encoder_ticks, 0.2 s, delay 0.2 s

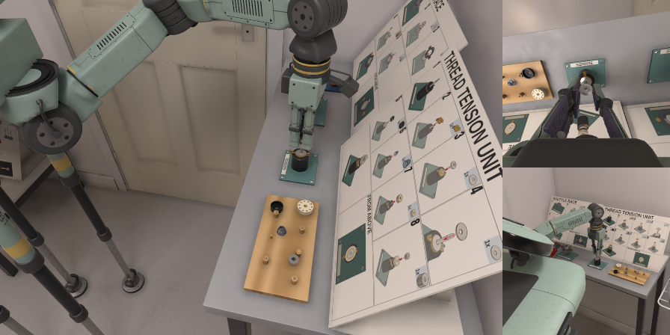R joints -40 116 84 84 64 98 -24, 758 -59 92, 0 0 -100, 39 92 0, 21. Torso joints 593. Camera 642 -589 529, 1 71 -70, 100 -4 -2
1593,3370,3005,3005,2780,3164,1771,21,593

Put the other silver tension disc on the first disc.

1592,3366,3008,3012,2784,3158,1769,16,593
